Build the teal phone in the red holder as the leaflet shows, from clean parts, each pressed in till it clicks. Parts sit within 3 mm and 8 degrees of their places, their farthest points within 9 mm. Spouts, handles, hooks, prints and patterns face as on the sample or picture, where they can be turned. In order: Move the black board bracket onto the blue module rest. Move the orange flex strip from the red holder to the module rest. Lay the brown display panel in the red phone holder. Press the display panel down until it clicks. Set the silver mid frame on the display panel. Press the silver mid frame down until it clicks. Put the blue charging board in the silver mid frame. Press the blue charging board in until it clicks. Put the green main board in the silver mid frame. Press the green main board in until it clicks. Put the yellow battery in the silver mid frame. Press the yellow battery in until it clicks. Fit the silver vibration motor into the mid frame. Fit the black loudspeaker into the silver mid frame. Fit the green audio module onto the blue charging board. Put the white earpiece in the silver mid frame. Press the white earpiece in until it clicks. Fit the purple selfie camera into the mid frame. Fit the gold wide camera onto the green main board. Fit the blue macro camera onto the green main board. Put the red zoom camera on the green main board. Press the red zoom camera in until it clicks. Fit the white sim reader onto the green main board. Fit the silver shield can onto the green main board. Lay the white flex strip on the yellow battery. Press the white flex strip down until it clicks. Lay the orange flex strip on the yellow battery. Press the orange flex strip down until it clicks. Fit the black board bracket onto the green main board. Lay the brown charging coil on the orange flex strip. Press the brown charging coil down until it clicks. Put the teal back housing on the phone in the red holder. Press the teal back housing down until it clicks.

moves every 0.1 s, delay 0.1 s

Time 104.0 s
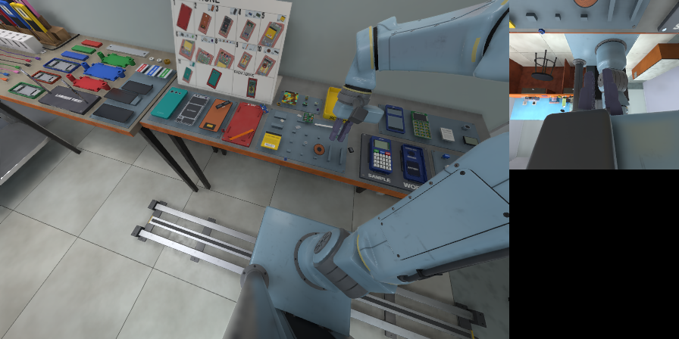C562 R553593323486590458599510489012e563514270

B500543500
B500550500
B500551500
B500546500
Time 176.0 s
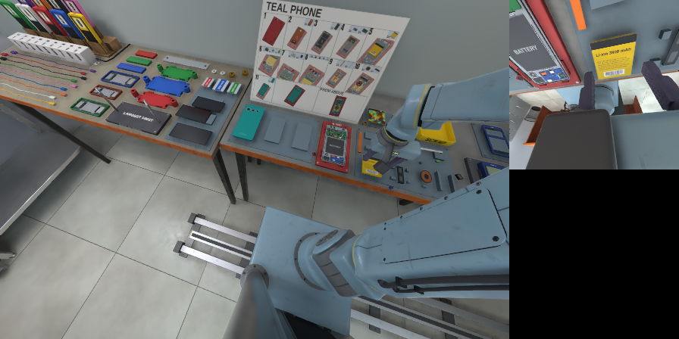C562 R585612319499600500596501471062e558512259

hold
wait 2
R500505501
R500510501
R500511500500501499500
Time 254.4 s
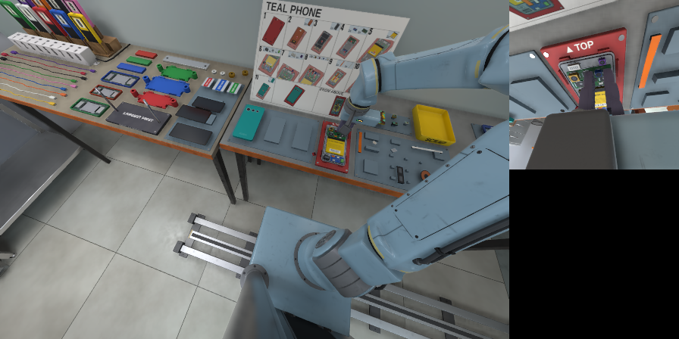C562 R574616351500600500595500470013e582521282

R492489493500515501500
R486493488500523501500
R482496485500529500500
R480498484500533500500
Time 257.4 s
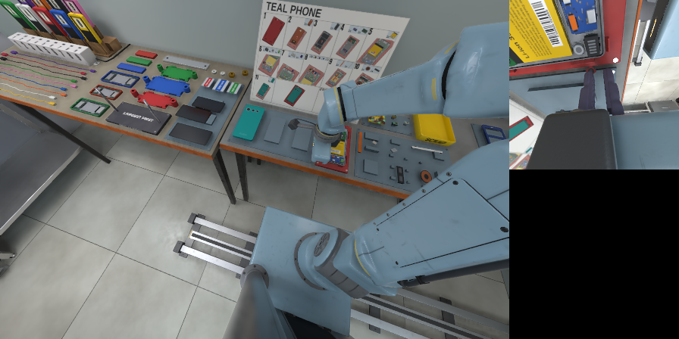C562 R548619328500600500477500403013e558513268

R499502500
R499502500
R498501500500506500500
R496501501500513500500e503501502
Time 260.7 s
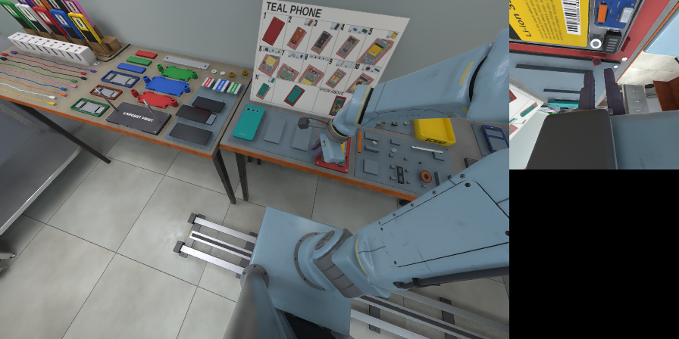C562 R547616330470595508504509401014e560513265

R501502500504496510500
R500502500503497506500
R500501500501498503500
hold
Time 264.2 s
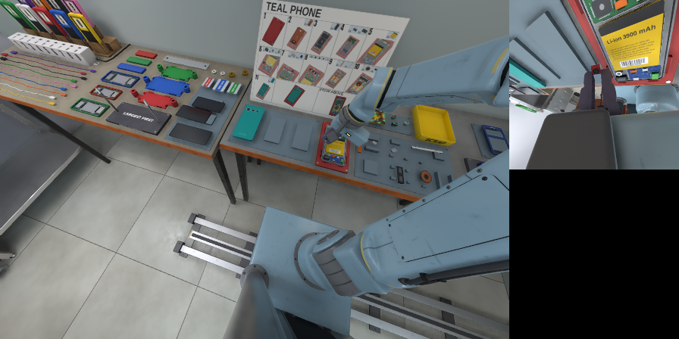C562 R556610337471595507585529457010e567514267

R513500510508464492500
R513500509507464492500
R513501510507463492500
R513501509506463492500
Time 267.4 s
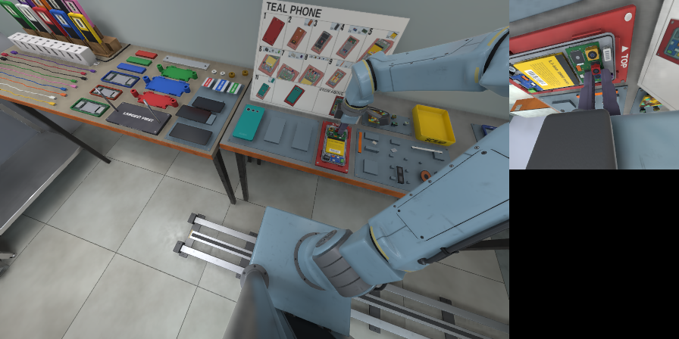C562 R574617349508600497530500596010e585523283

hold
hold
R500500499500500500510
R500499499500500500505
R500499498
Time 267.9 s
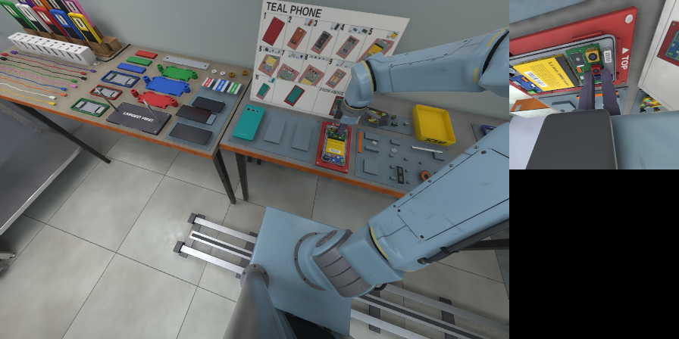C562 R574617349508600497529500596010e585523283

hold
hold
hold
R500495500502500504500
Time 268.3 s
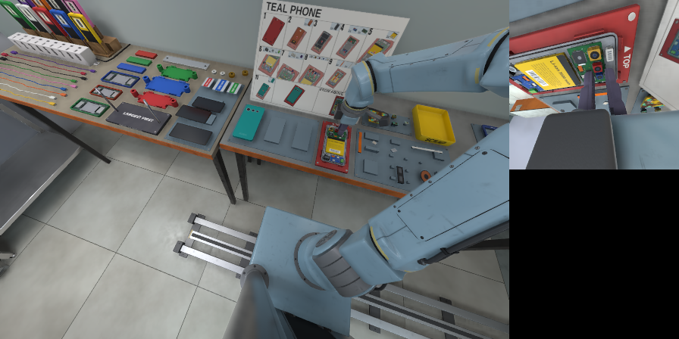C562 R574617349508600497529500596015e585522283

R499491501503500508500
R498494504
R496500508
R496501508
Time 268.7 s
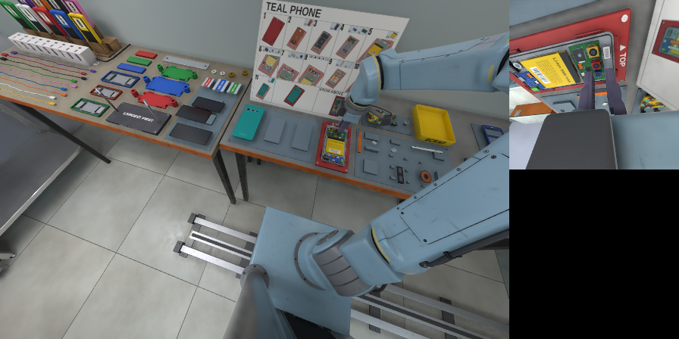C562 R573614350501600500529500596015e587522281

R496501507
R498503504
R500505501
R500505500
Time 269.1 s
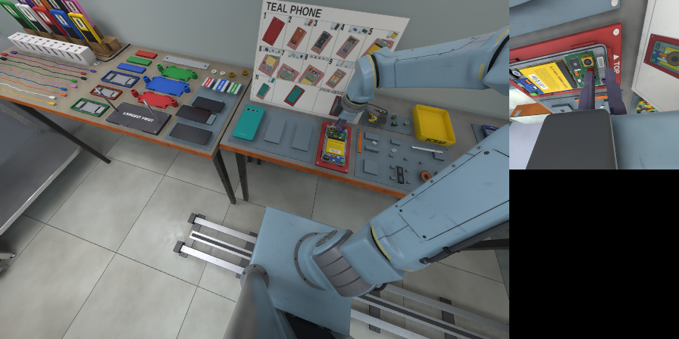C562 R572615352501600500529500596015e587524284

R500505500
R500504499
hold
R500504499500501501500
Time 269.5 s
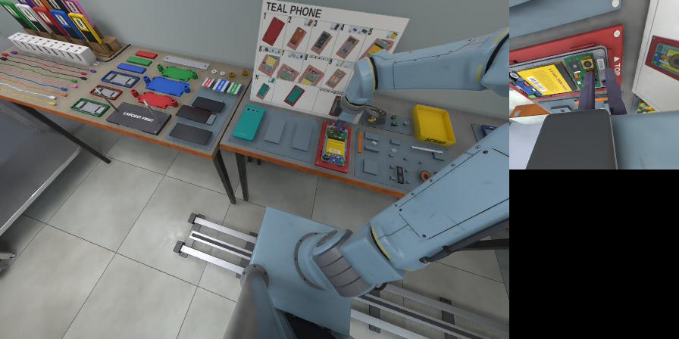C562 R572616353501600500529500596015e588524284

hold
hold
R500498500
R501492500500501500500
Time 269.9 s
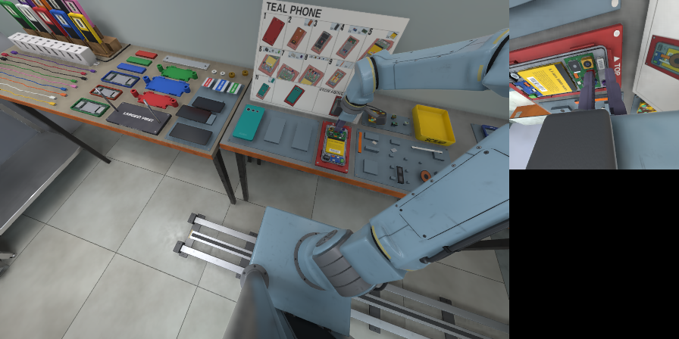C562 R572616352500600500530500595015e588524284

R504487498500507500500
R507486496500515500500e495494490
R512490495500524500500e494495490
R516494493500532500500e492494490
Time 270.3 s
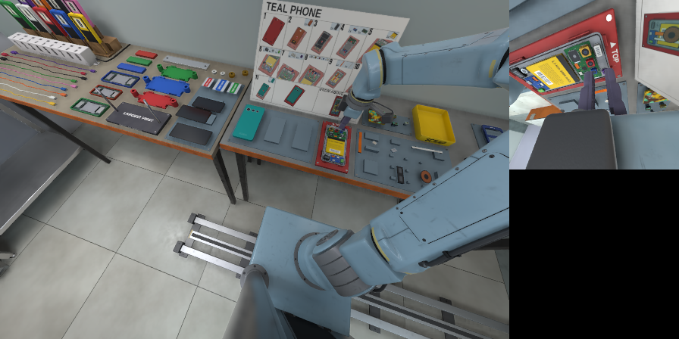C562 R574611351500600500545500589015e586522281

R518497492500536500500
R519499492500537500500
R520500492500539500500
R520500492500539500500
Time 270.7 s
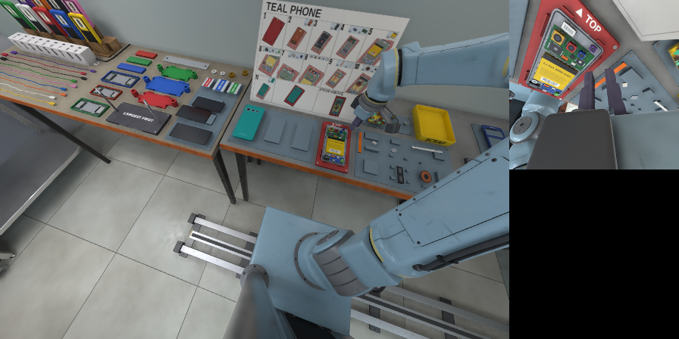C562 R582610348500600500585500552015e583520277

R520500491500538500500
R519500491500538500500
R518501491500538500500
R519502492499538500500
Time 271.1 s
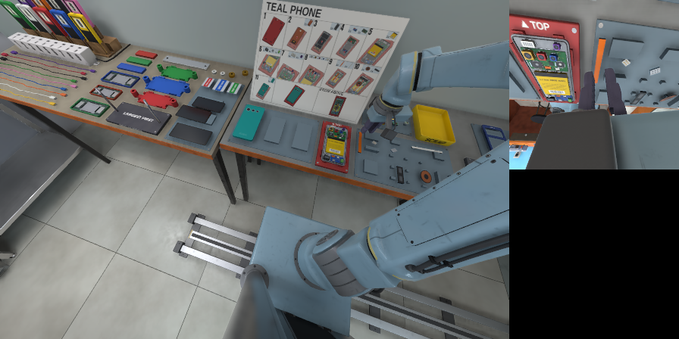C562 R591610344500600500600500496015e580518275

R520502492499538499500
R519502492500537499500e502500497
R517503492500535500500
R516504493500531500500
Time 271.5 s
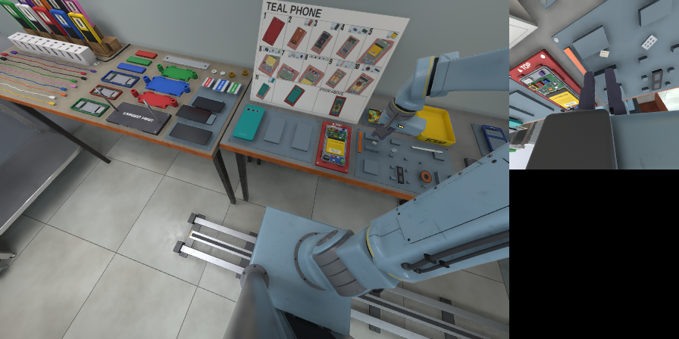C562 R599611341501600500582500442015e579518274

R511506496500522500500
R507507497500514500500
R503505498500507500500
hold
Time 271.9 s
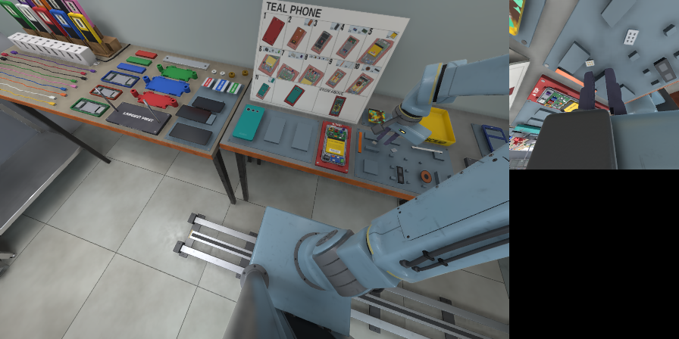C562 R603614339500600500560500420015e580518274

R500500500
hold
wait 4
R500505500
R499509501
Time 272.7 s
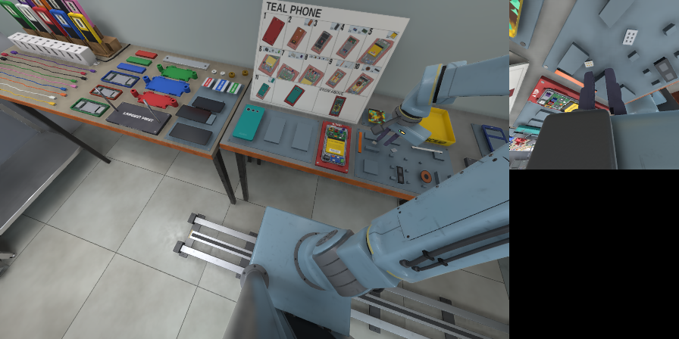C562 R604614339500600500560500420015e581518275

R499510501
R500508501
R500507501
R500506500
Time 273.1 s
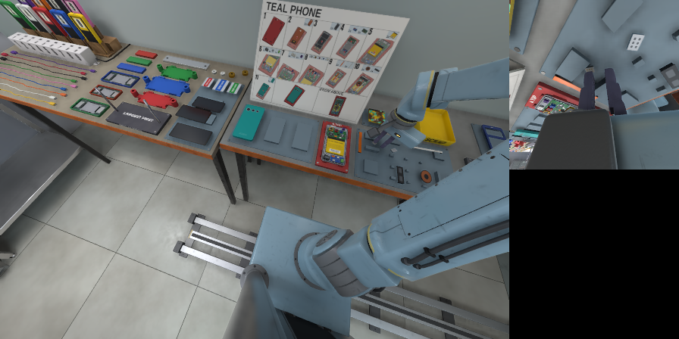C562 R603618339500600500560500420015e582519276

R500505499
R500503499
R499502499
R498501498
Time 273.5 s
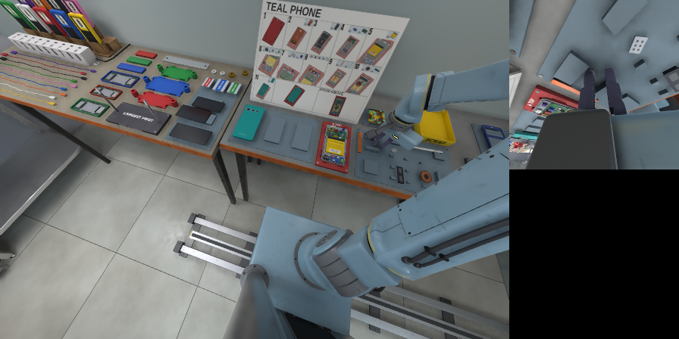C562 R603620339500600500560500420015e583520277

R497501498500500501500
R497501498
hold
R499501499
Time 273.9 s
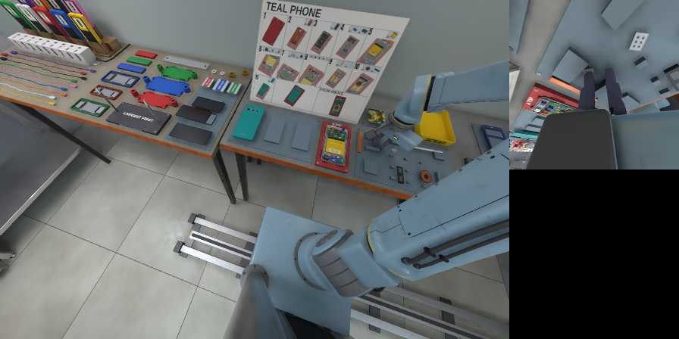C562 R603620339500600500560500420015e582520277

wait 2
R500496499
R499491500
R497487503
R495487505
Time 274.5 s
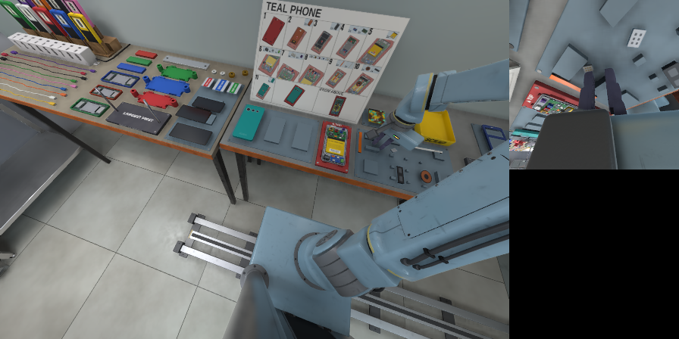C562 R602618338500600500560500420015e581519276

R494491506
R495496505
hold
hold
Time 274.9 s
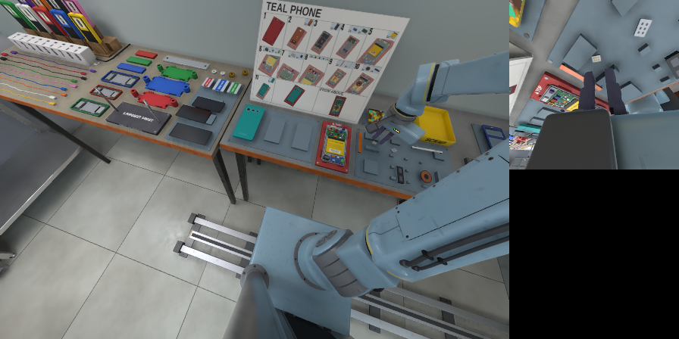C562 R600614340500600500560500420015e579518275

hold
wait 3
R505505498
R509510497
R510510497
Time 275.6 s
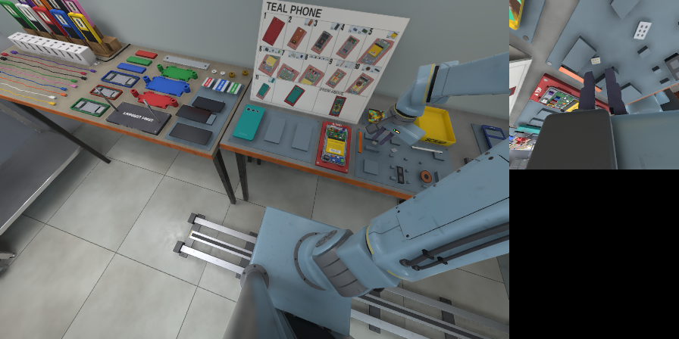C562 R601615340500600500560500420015e580519276

R508508497
R505507498
R501507499
R500505500
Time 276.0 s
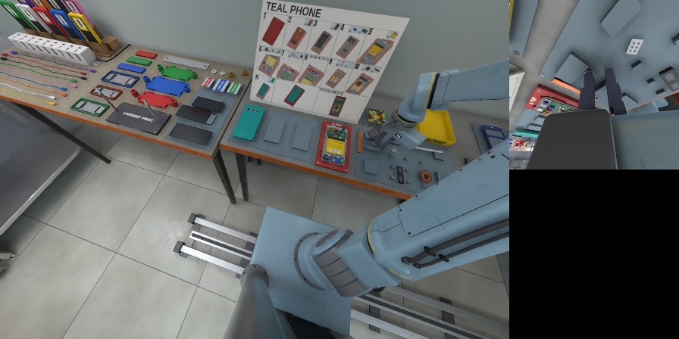C562 R604619339500600500560500420015e583520277

R500503500
R501502499
R501502497
R501502496
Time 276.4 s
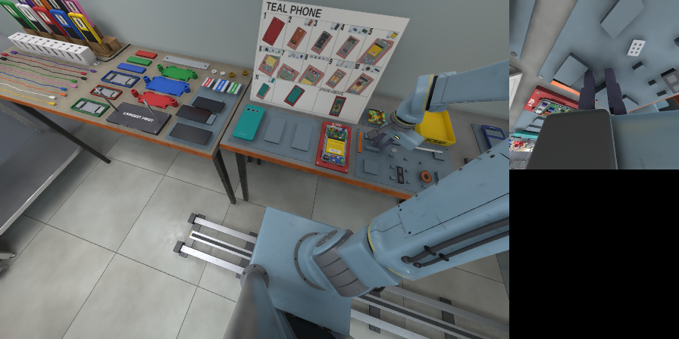C562 R604620339500600500560501420015e583520277

R501502496
hold
hold
hold
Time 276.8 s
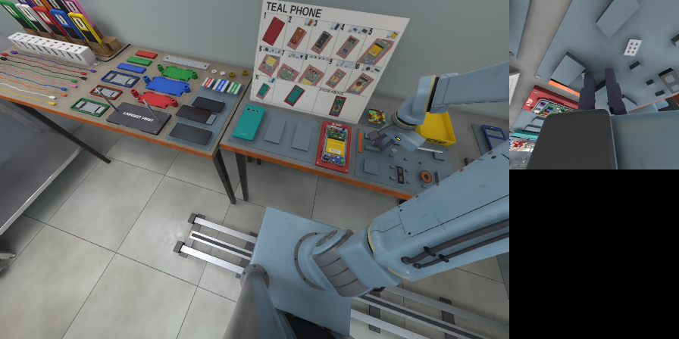C562 R604620338500600501560501420015e583520276

R500497498
R500491499499500499503
R496486503
R492486506
R492491505
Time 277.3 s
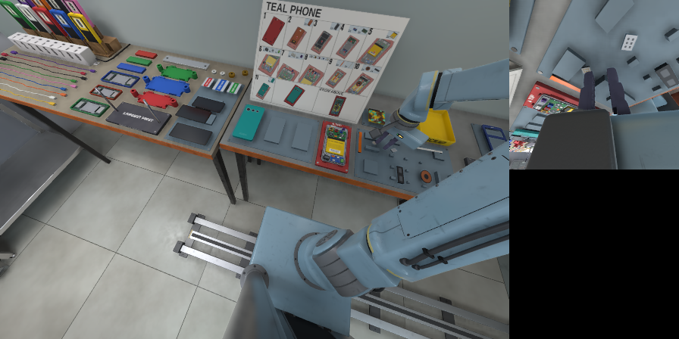C562 R604616338500600500560500420018e581519275

R494497504
R496500503
hold
hold
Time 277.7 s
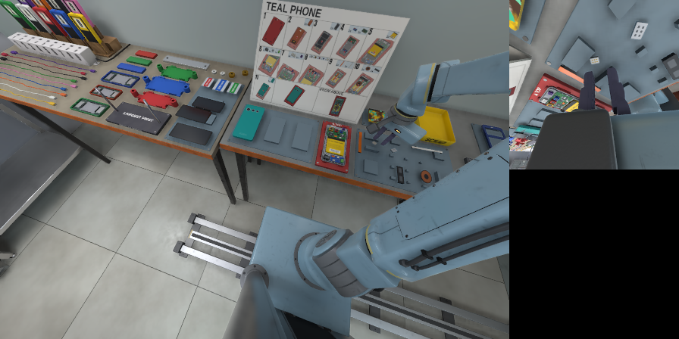C562 R601614340500600500560499420018e579518276

hold
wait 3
R504504498501500501496
R508509497
R508509497
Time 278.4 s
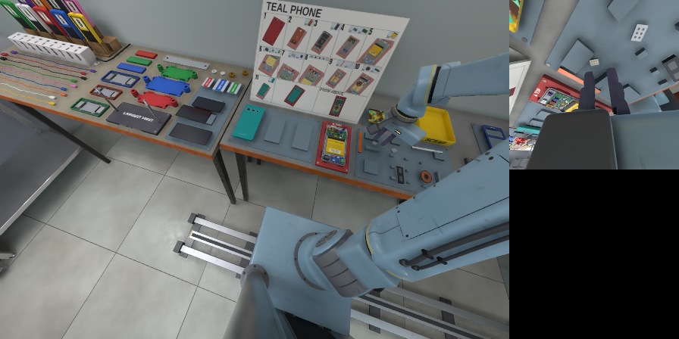C562 R602615340500600501560501420014e580518276

R506508498
R503507499
R501507500
R500505500
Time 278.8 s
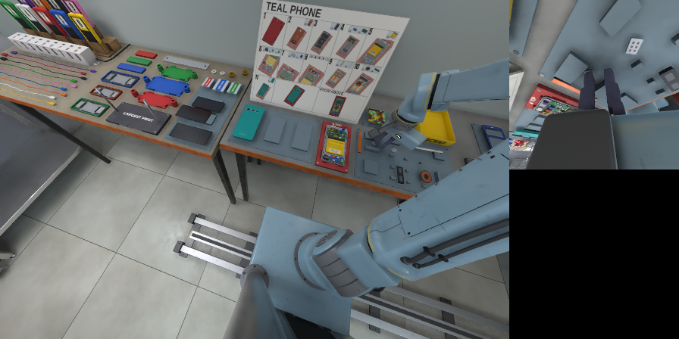C562 R604619339499600501560501420014e582520277

R500503500
R500501498
R500501497
R501501496
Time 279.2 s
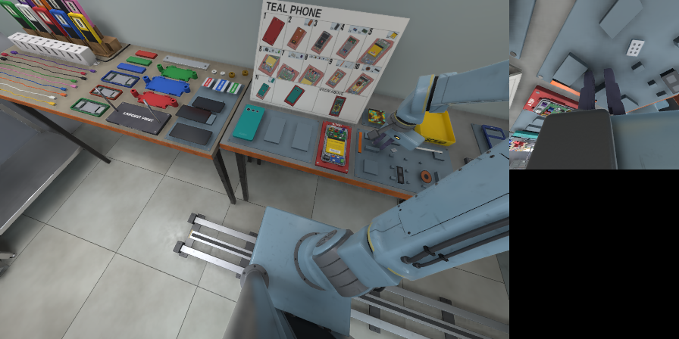C562 R604620339500600501560501420014e583520277

R501501497
hold
hold
R500501499
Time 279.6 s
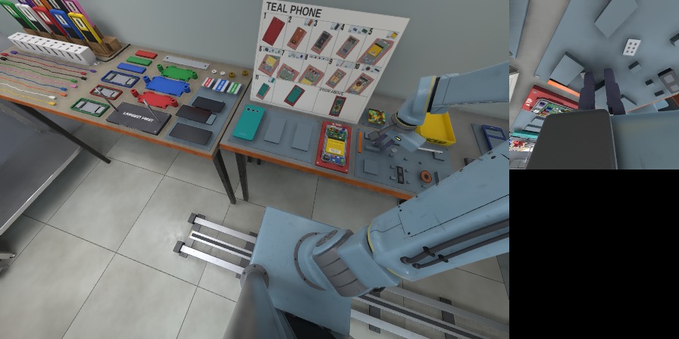C562 R604620338500600501560501420014e583520276

hold
hold
R500496499
R499491500499500500503
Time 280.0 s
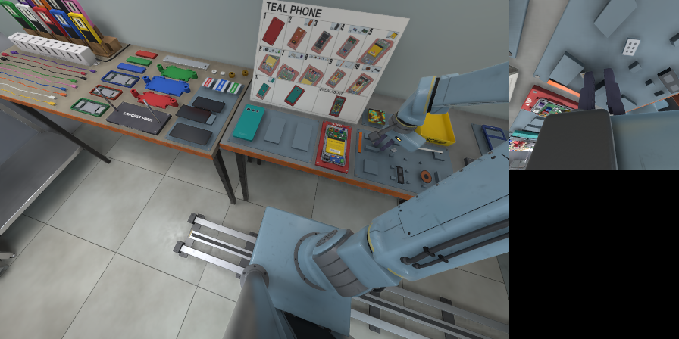C562 R604619338499600501560501420014e583519276

R496487503
R493486506
R492491506
R494497505
